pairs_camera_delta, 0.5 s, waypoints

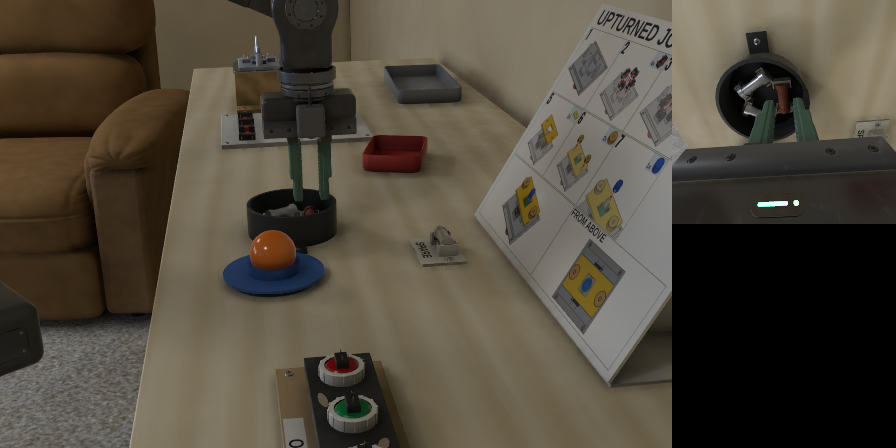R -31 -43 1084, 3 94 35, 99 -6 10, 21. Camera 394, -3 -94 -35

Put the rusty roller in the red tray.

position x=+0 y=+29 z=+11 rotation rx=+0.2 ry=+0.0 rz=-0.3
